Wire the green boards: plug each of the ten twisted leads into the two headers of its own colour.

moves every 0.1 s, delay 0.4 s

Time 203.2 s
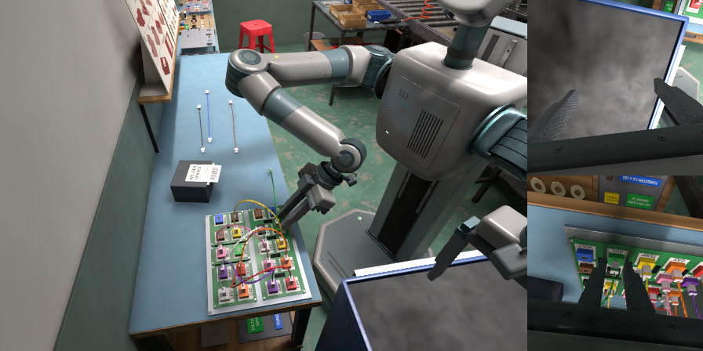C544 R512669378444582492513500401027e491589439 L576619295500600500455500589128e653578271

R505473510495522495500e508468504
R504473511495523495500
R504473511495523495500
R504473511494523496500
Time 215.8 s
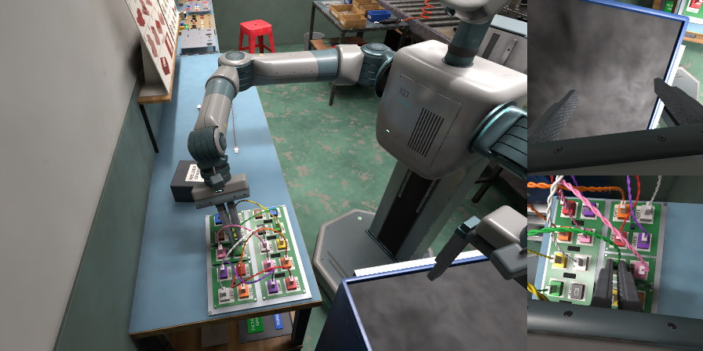C544 R482668358521590461402517487008e482604469 L576619295500600500455500589128e653577270

R499503498493500509500
R501502501491500512500
R502501503490500512500
R502502503
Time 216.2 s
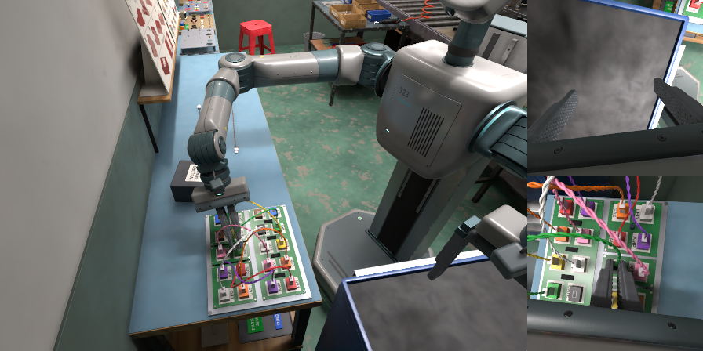C544 R482670357521590461402517487008e482604468 L576619295500600500455500589128e653577270

R502504503497500504500
R501506503
R502507503
R501507503501500500500
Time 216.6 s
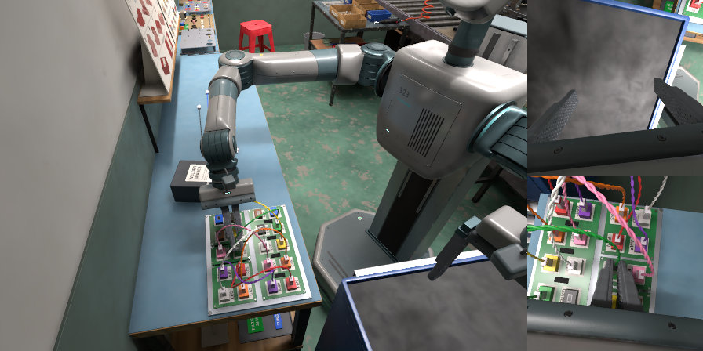C544 R483670357509587452401502486008e481604474 L576619295500600500455500589128e653577270

hold
hold
R501505502497500499500
R500503501493500499500
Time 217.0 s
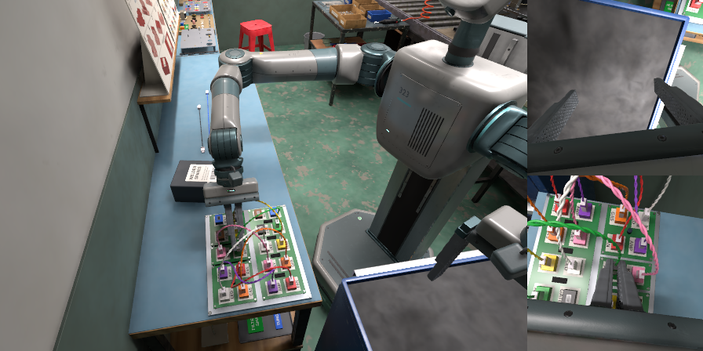C544 R483670357507587450401500486008e481604475 L576619295500600500455500589128e653577270

R500502502489500498500
R500501502488500498500
R500501503487500497500
R500501503488500498500e501516521
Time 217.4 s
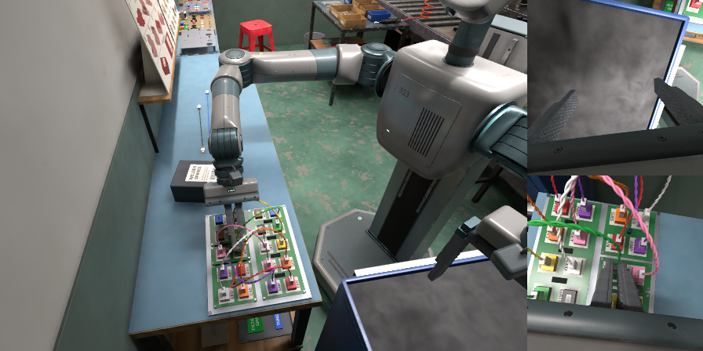C544 R483670357507585447401499486008e481605478 L576619295500600500455500589128e653577270

R500503501
R500506500
hold
hold
